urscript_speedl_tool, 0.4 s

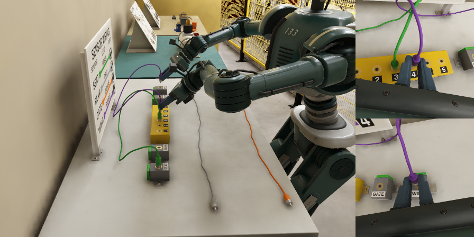R -64 481 1350, -75 64 -16, -21 1 98, 14. L -51 484 1065, -71 67 22, 29 -1 96, 13. Base. Camera 568, 0 45 89, 100 0 0

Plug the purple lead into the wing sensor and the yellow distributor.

speedl(in_tool([-0.017, 0.006, 0.021, 0.00, 0.00, 0.00]), a=5) # right
rq_move(255) # right
speedl(in_tool([-0.008, -0.001, 0.022, 0.00, 0.00, 0.00]), a=5) # left
rq_move(255) # left
set_base([0.000, 0.000, 0.000])
